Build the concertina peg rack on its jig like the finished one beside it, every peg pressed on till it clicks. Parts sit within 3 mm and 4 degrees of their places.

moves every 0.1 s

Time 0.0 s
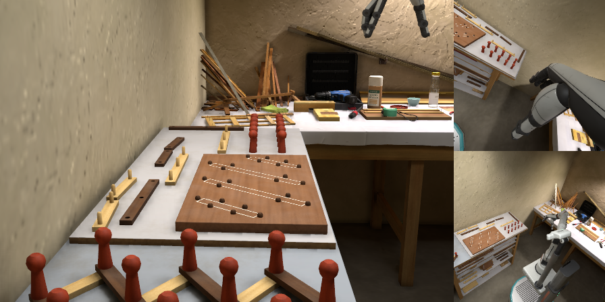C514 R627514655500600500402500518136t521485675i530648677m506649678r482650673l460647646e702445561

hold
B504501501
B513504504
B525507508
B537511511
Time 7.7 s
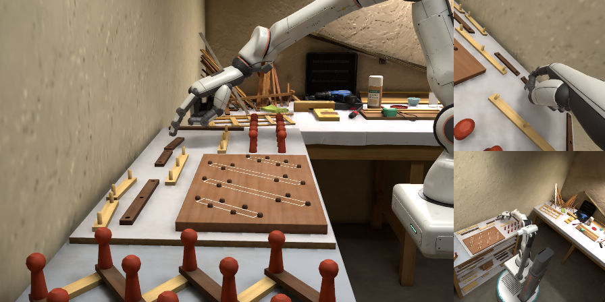C514 R485580602485599497403485480000t547611634i541656672m508558591r486553584l469553578e610481570

R490504495500499503500
hold
hold
R500499500
hold
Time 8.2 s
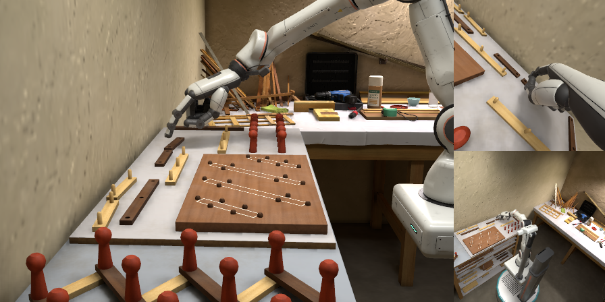C514 R483581602483599497404483480000t547611634i541656672m508558591r486553584l469553578e608482571

hold
hold
hold
hold
hold
R502498500
hold
R502498500
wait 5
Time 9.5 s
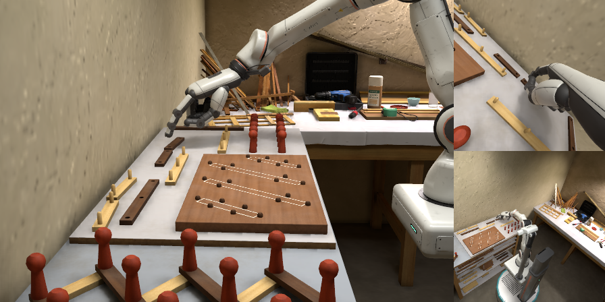C514 R483580602483598497404483480000t547611634i541656672m508558591r486553584l469553578e608482571

R501503498
R501508497
R501510496
R501509497500501500500
R501510498
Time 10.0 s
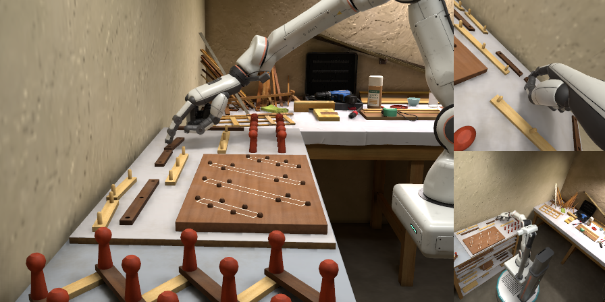C514 R483585600483599497403483481000t547611634i541656672m508558591r486553584l469553578e607483571

R502510499
R506507499
R510502498
R513500498i500498501
R512498498
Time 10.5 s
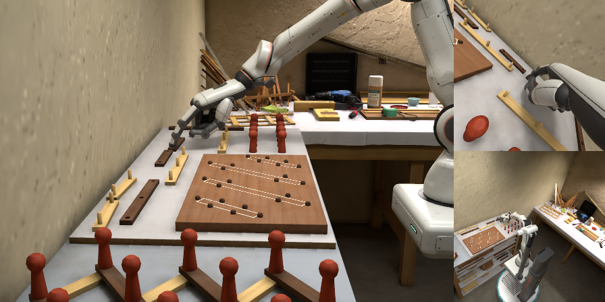C514 R487587600482598497403482481000t547611634i541658671m508558591r486553584l469553578e609482570

R507487499i500497502
R503476499i500497501
R501471500i500499500
R501473500
R501484500i500501500
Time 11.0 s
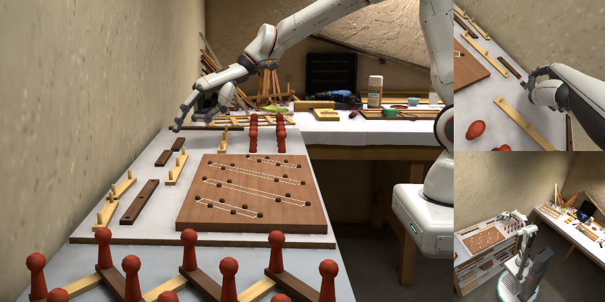C514 R488576599483598497403483481000t547611634i541655672m508558591r486553584l469553578e614480568

Ri500501500
hold
hold
R499500491
R497502481
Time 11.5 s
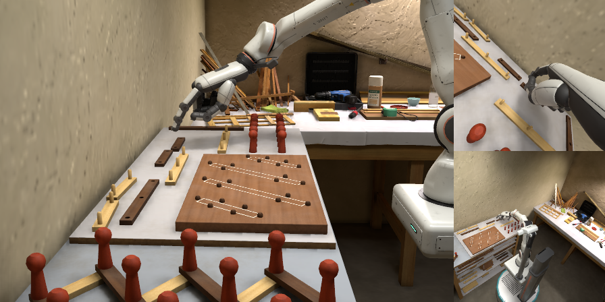C514 R487576597483599496403483481000t547611634i541656673m508558591r486553584l469553578e614480567

R495504470
R494505463
R494505458
R494505456
R494506457499499501500
